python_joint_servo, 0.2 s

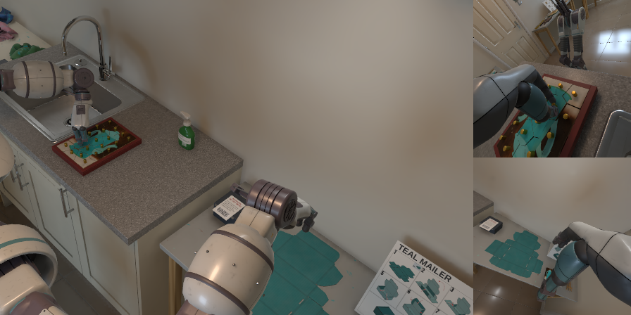R joints 29 106 17 100 101 -73 15, 606 -571 1355, 0 0 -100, 100 0 0, 119, tips 21 -14 152, 30 130 154, 6 130 155. L joints 113 67 -101 83 127 -91 -110, 622 474 964, -1 0 -100, 53 85 -1, 0, tips 21 -41 153, 25 -70 155, 9 -54 85. Torso joints 476. Base. Camera -73 -968 2286, 57 49 -66, 71 -70 10
right.servo_j([0.501, 1.843, 0.304, 1.750, 1.761, -1.277, 0.265])
right.gripper.move(0.119)
right.move_thumb(0.021, -0.014, 0.152)
right.move_index(0.030, 0.130, 0.154)
right.move_middle(0.006, 0.130, 0.155)
left.servo_j([1.973, 1.178, -1.771, 1.444, 2.214, -1.589, -1.918])
left.gripper.move(0.000)
left.move_thumb(0.021, -0.041, 0.153)
left.move_index(0.025, -0.070, 0.155)
left.move_middle(0.009, -0.054, 0.085)
torso.move(0.476)
base.move(0.000, 0.000, 0.000)

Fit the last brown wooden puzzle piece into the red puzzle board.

left.servo_j([1.968, 1.177, -1.770, 1.444, 2.212, -1.585, -1.921])
left.move_thumb(0.022, -0.045, 0.153)
left.move_index(0.025, -0.066, 0.154)
left.move_middle(0.009, -0.054, 0.086)
